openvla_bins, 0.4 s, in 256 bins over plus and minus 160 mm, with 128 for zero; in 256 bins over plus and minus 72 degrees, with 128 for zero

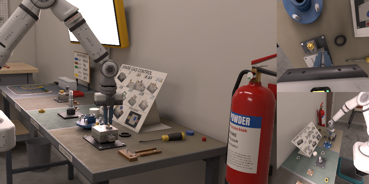R -126 124 1442, -3 98 19, 95 -3 30, 8. Camera 465, 3 -98 -18

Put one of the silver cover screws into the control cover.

128 128 128 126 217 145 0
